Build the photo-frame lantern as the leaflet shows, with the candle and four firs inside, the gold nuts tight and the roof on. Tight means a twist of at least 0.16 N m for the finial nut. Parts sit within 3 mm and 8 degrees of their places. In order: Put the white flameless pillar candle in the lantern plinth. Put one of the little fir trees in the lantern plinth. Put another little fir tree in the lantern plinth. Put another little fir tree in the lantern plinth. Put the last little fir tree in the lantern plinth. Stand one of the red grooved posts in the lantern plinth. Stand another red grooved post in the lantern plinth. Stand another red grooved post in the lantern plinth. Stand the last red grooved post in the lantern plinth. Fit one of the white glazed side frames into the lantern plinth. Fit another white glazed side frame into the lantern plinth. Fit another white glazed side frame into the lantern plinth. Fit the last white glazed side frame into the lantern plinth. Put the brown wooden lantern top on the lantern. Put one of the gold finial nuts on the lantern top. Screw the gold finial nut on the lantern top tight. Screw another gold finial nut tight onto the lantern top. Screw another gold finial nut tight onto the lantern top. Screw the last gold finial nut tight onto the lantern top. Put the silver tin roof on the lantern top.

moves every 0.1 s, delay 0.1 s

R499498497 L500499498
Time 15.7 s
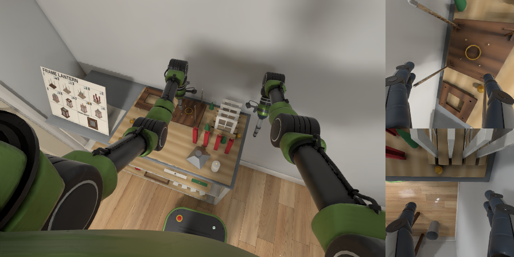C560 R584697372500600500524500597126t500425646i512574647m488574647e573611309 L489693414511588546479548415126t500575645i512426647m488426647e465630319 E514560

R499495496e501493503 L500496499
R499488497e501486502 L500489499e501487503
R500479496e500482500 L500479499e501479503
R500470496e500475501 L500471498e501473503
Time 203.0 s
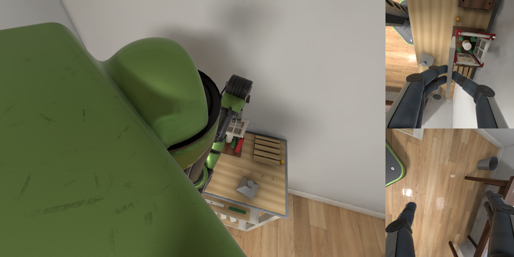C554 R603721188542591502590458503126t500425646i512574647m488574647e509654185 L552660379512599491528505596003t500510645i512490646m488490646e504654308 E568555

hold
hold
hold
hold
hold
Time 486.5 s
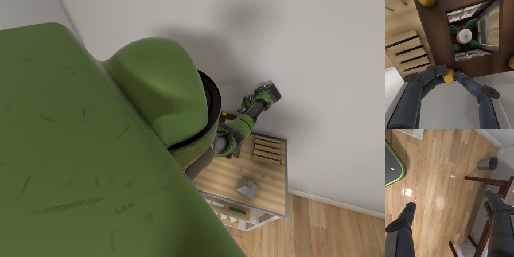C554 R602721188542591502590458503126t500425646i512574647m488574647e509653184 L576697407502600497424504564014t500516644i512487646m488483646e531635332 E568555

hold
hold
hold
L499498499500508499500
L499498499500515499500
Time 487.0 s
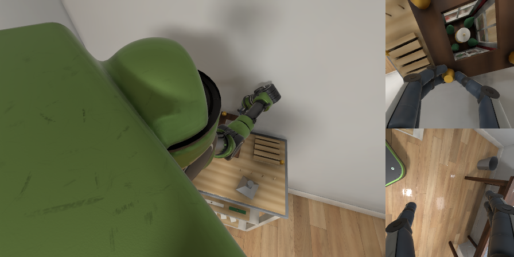C554 R602721188542591502590458503126t500425646i512574647m488574647e509653184 L576697407502600497427503568014t500516644i512487646m488483646e530636332 E568555

L500498499500520500500
L500498499501522500500
L500498498501517500500
Li500515494m500520492
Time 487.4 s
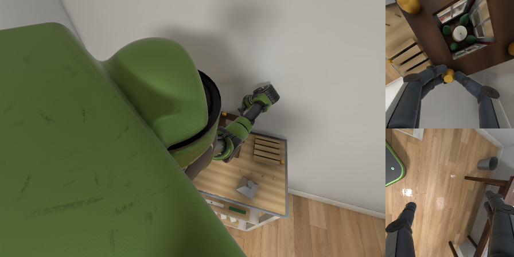C554 R602721188542591502590458503126t500425646i512574647m488574647e509654184 L576697407502600497439504579014t500516644i512487646m488483646e529638330 E568555

Li500512495
Li500509497m500521491
hold
hold
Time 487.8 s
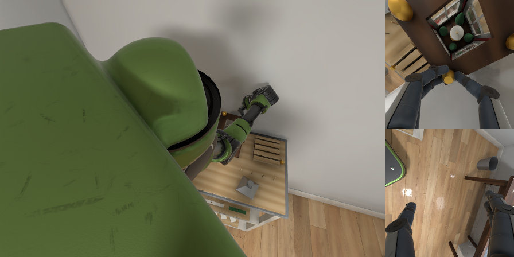C554 R602721188542591502590458503126t500425646i512574647m488574647e509654184 L576697407502600497446503584013t500516644i512490645m488482646e528639329 E568555

Lt500489495i500505498m500511496
Lt500499500i500500499m500501500
Lt500501500i500499500m500499500
Lt500502500i500497500m500497500
Lt500503500i500496500m500496500
Lt500508500i500487501m500492500
Lt500510500i500484501m500494500
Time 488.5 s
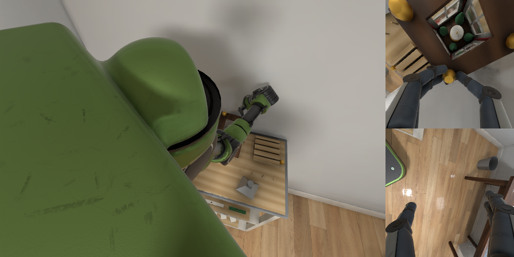C554 R602721188542591502590458503126t500425646i512574647m488574647e509654185 L576696407502600497446503584021t500521645i512486645m488479646e528639329 E568555

Li500486501
Lt500503500i500494500
Li500499500
hold
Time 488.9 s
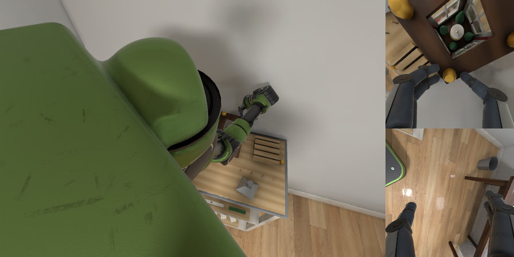C554 R602721188542591502590458503126t500425646i512574647m488574647e508654184 L576696407502600497446503584039t500529645i512472646m488474646e527639329 E568555

hold
L499495499t500499500m500501500
L499488499t500496499i500503499m500504499
L499480499t500499500i500501500m500501500
L499474499t500497500i500503500m500503500
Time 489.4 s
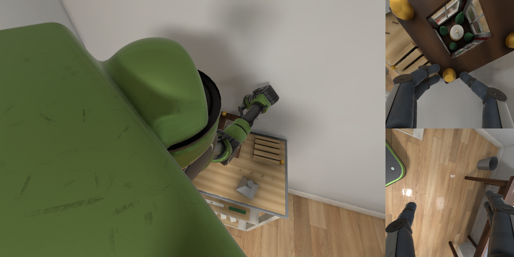C554 R602721188542591502590458503126t500425646i512574647m488574647e509654184 L576696407502600497446503584036t500527645i512473646m488474646e527639329 E568555

L499471499t500501501i500499501m500498501
L499472499t500501501
L499477499
Lm500499500
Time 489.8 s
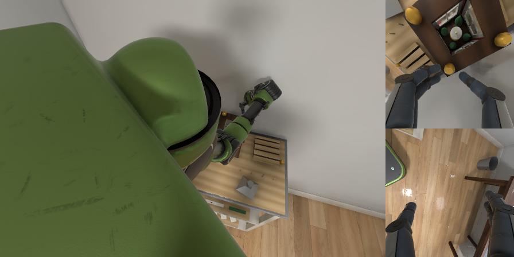C554 R602721188542591502590458503126t500425646i512574647m488574647e509654184 L576688407502600498446503584035t500526645i512474646m488475647e528639329 E568555

L500492499
hold
hold
hold
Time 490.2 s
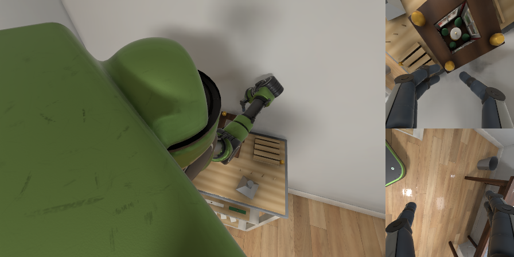C554 R602721188542591502590458503126t500425646i512574647m488574647e509654184 L576684407502600497446503584036t500527646i512474647m488474647e528639329 E568555

hold
B504497500
B510492500
B517486500
B524481500
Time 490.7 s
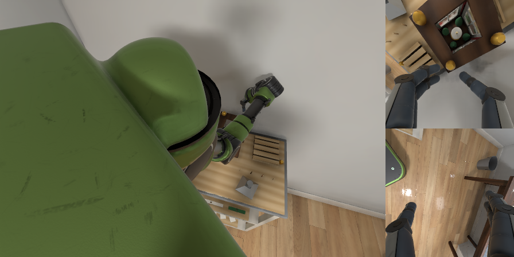C554 R603721187543590501590457503126t500425646i512574647m488574647e510654184 L577684407502600497446504584036t500527646i512474647m488474647e530639329 E568555

B531476500
B538470501
B543466501
B548462501
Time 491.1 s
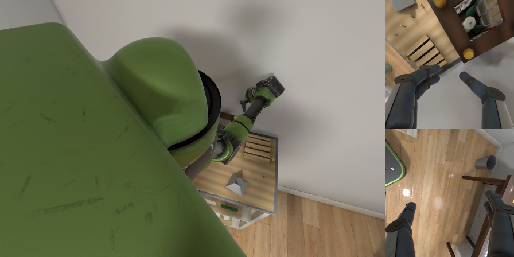C554 R603721187543590502590457503126t500425646i512574647m488574647e510654184 L577684407502600497446503584036t500527646i512474647m488474647e529639329 E568555

B551460500
B554457500
B557455500
B558454501
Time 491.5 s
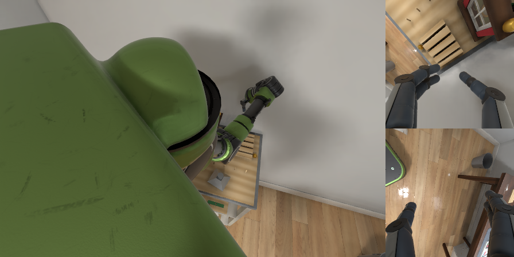C554 R603721188542591502590457503126t500425646i512574647m488574647e509654184 L576684407502600497446503584036t500527646i512474647m488474647e529638329 E568555

B559454501
B558454501
L498499499 B556455500
B553457500
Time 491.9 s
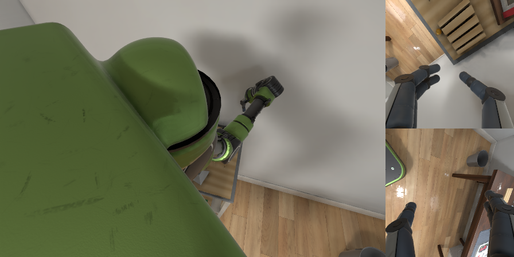C554 R602721188542591502590458503126t500425646i512574647m488574647e508654185 L576684407502600497446503584036t500527646i512474647m488474647e528639329 E568555

B550460500
B546464501
B541468501
B535472501
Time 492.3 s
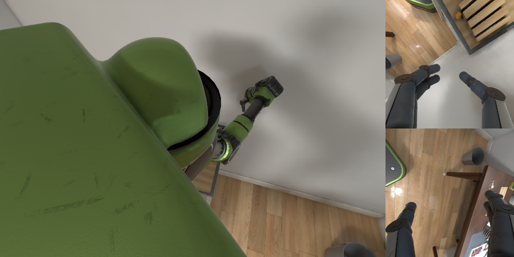C554 R602721188542591502591458503126t500425646i512574647m488574647e507653185 L575684408502600497446503584036t500527646i512474647m488474647e527639330 E568555

B529477500
B522483500
B515488500
B507494500
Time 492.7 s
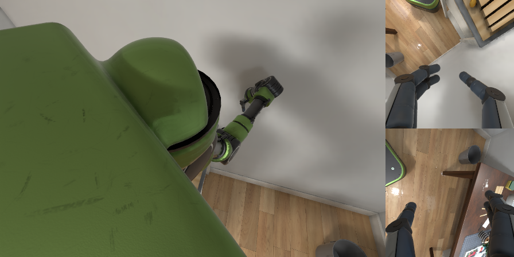C554 R601722188542591502591458503126t500425646i512574647m488574647e507653185 L575684407502600498446503584036t500527646i512474647m488474647e526639330 E568555

hold
hold
hold
hold
